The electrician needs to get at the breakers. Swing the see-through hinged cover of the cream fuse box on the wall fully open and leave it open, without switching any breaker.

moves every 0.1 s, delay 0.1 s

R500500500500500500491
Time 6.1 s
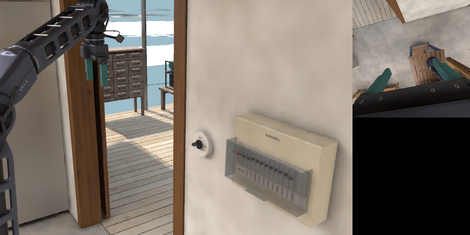C518 R434564558500600500556500417110e391560454

R504504497502501499500
R510510492505501498484
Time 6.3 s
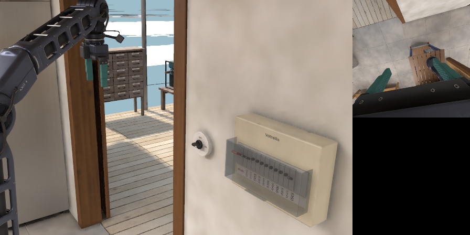C518 R434565558500600500556500417110e391560454

R519518485509503496500
R526524479512504494478
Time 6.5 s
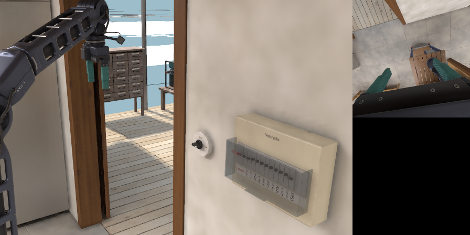C518 R436567557501600503556502417099e390560452

R533530474515505492500
R538535471517506489493
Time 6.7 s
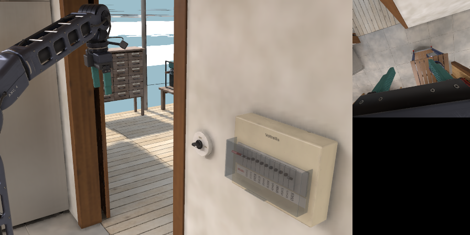C518 R441571553505599510554506416088e387560445

R543538468518506487500
R544538467518507486493
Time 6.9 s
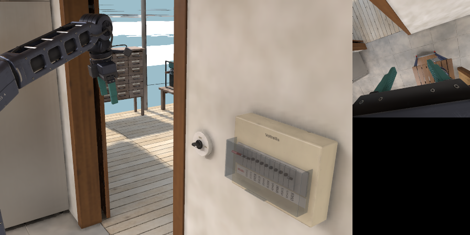C518 R447577548512597520551511415081e383561436

R545538467518507485500
R545537467517508484494
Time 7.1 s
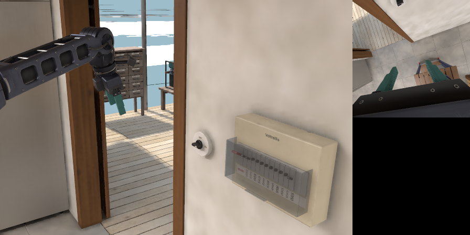C518 R457585541523592531548517414074e375563422

R546537467516508483500
R546536467514509482493e474513465
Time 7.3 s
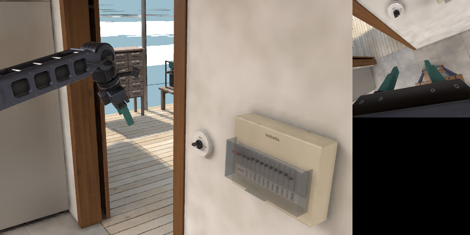C518 R462590537530588537547520414068e372565419

R547536467513509481500
R546535468512509481493
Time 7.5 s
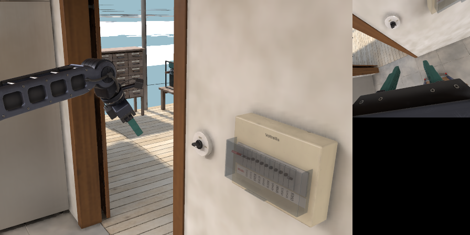C518 R470597531541581542544523413061e368567413

R547535468511509480500
R547534469510509480494
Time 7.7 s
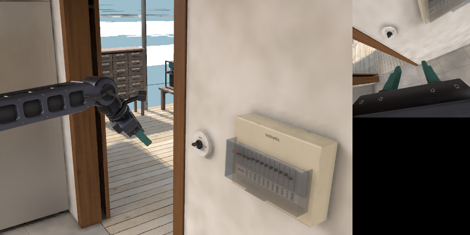C518 R478603525552573545542524413054e364569408

R548534469509509479500
R549533469508509479493
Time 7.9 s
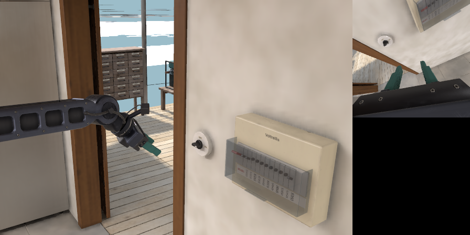C518 R489610519565561546540524412048e357570408

R543529472506508480500
R535523478504506484500
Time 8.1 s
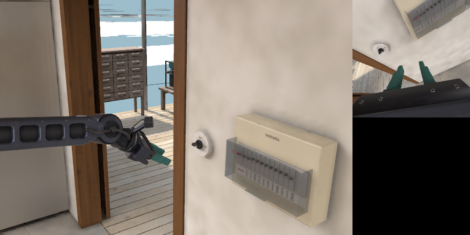C518 R497616513574550545539523411041e354570413

R526518484503504487500
R524516486503504490500
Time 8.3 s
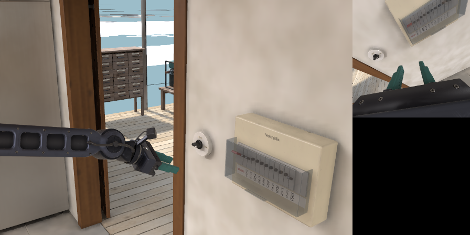C518 R500618511578545544538522410041e352570416

R523515487503504490493
R525515487502503489500
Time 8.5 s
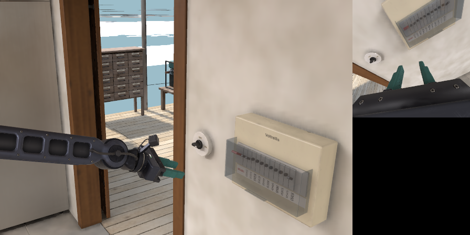C518 R505621508582538542537521410034e351568425

R526516487502502488500e505492546
R528516486502502488500e514491540
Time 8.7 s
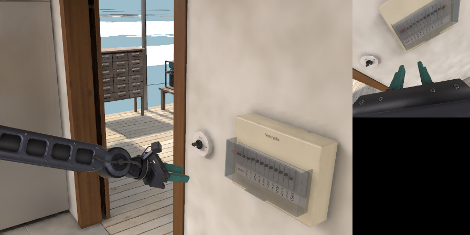C518 R510624506585532542537519409034e351567433

R532519484503502486493e528489534
R541523482503500482500
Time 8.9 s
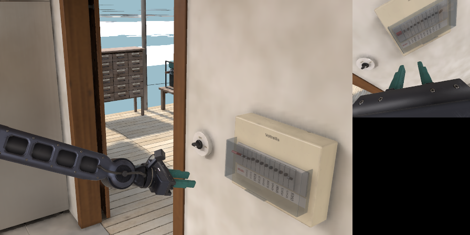C518 R515627503588525541538518409027e355565439

R548528481503498479500
R553528482504495478500
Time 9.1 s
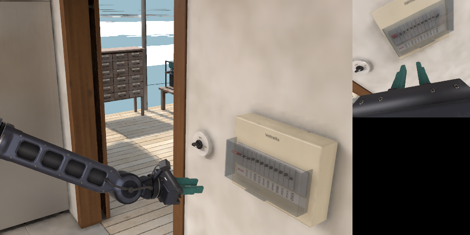C518 R520630501589517542540515409027e359564441

R553527486504493478500
R554524490505492478500
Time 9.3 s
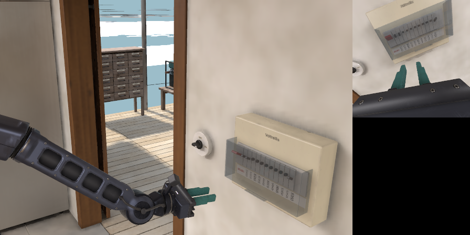C518 R529635498589504545544512411027e373561446

R554522495505492479500
R556518501506493479500
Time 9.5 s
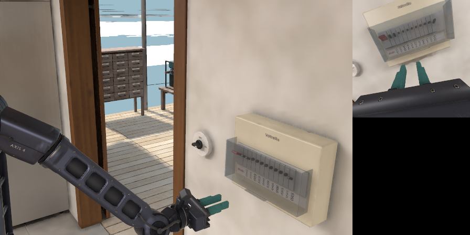C518 R538639496587492549549508413027e391560449

R554515506506494480500
R550510512505496482500
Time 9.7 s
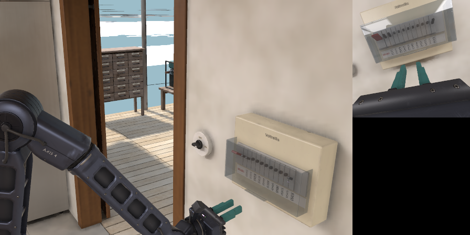C518 R550643496582478552554504416027e418563454

R541505514504498487500
R532502514503499492500
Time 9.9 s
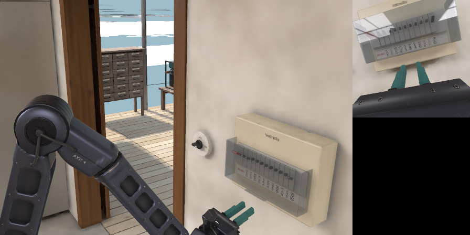C518 R556644498580470553556501417027e426565455

R521500512
R512500508
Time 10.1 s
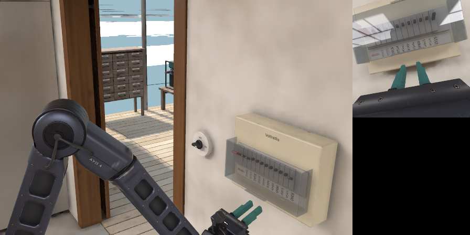C518 R562644500578466553556500417027e435568457

hold
hold
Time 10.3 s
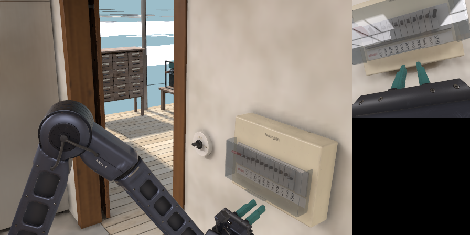C518 R564644501578465553556500417027e438569458

hold
R504492503
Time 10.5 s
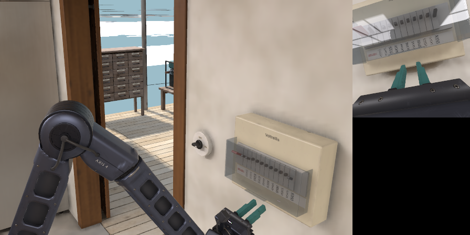C518 R564644501578466553556500417027e438569458

R507485505
R509478507
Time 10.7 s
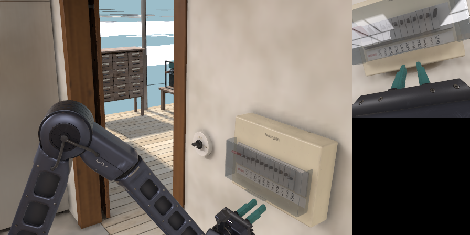C518 R565643502578466553556500417027e437569458

R506477505
R498482499
